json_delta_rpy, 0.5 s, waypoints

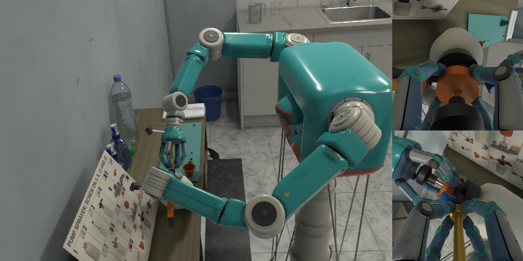R 522 69 235, 11 70 -70, -30 -65 -70, 15, tips 0 -15 123, 15 0 122, 0 14 122, -13 0 122. L 532 137 197, -7 -71 -70, 65 -57 51, 44, tips 0 28 122, 29 0 122, 0 -29 122, -29 0 122. Base. Camera 431 1061 981, 0 -85 -53, -100 5 -8

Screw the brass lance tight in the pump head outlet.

{"right": {"position": {"x": 0.2, "y": -0.5, "z": 0.3}, "rotation": {"roll": -1.4, "pitch": -5.3, "yaw": 5.4}, "grip": 0.13, "thumb": {"thumb_x": 0.0, "thumb_y": -1.4, "thumb_z": -0.2}, "index": {"index_x": 1.5, "index_y": 0.0, "index_z": 0.0}, "middle": {"middle_x": 0.0, "middle_y": 1.5, "middle_z": -0.1}, "ring": {"ring_x": -1.6, "ring_y": 0.0, "ring_z": 0.0}}, "left": {"position": {"x": -0.6, "y": 0.6, "z": 1.0}, "rotation": {"roll": -0.3, "pitch": -0.1, "yaw": -0.2}, "grip": 0.23, "thumb": {"thumb_x": 0.0, "thumb_y": -29.1, "thumb_z": -16.1}, "index": {"index_x": -41.1, "index_y": -1.0, "index_z": -27.0}, "middle": {"middle_x": 2.0, "middle_y": 41.0, "middle_z": -27.0}, "ring": {"ring_x": 41.0, "ring_y": -1.0, "ring_z": -27.0}}}
